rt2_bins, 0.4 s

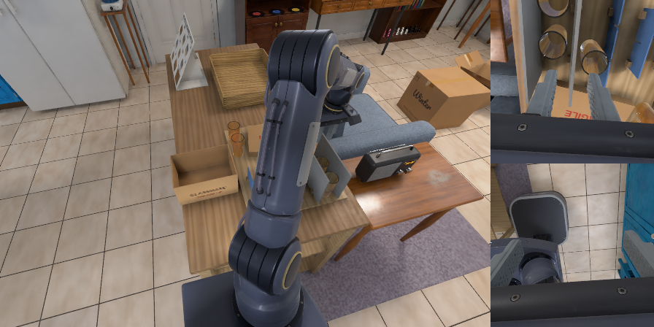R 370 -318 594, 0 0 -100, 0 -100 0, 110. L 381 549 268, 0 0 -100, -100 -1 0, 33. Base. Head 76 52. Camera -9 74 829, 15 60 -78, 97 -25 0

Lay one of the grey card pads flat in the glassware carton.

0 128 128 128 128 128 128 0 127 128 111 128 128 128 178 128 128 128 128 128
